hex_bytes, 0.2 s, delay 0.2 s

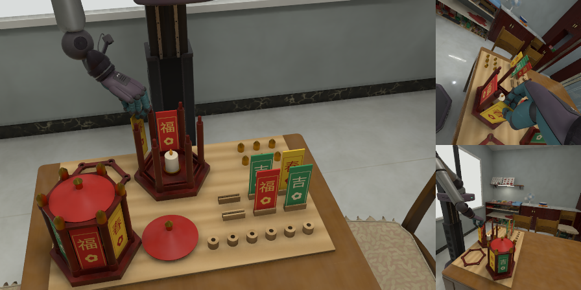R -223 756 1005, 3 100 1, 97 -3 -24, 0, tips 17 43 121, 22 58 123, 4 57 121, -10 40 66, -21 39 60. Base. Camera 1756, 0 65 76, 100 0 0

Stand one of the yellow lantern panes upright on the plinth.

7F086183381A7FF81DFFF800800800800800800800800800800800800800800800800800800
